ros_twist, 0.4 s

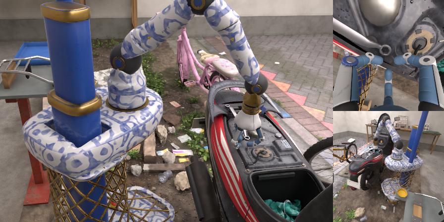R 256 -392 19, 4 6 -100, -59 -81 -7, 28, tips 0 -22 132, 19 11 132, -19 11 132. Base. Camera -696 -799 705, 68 55 -49, 64 -77 3

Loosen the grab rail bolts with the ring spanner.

twist: {linear: {x: 0.004, y: -0.004, z: -0.004}, angular: {x: 0.00, y: 0.00, z: 0.00}}
gripper: {position: 0.028}
thumb: {thumb_x: 0.000, thumb_y: 0.000, thumb_z: 0.000}
index: {index_x: 0.000, index_y: 0.000, index_z: 0.000}
middle: {middle_x: 0.000, middle_y: 0.000, middle_z: 0.000}
cmd_vel: {linear: {x: 0.000, y: 0.000}, angular: {z: 0.000}}
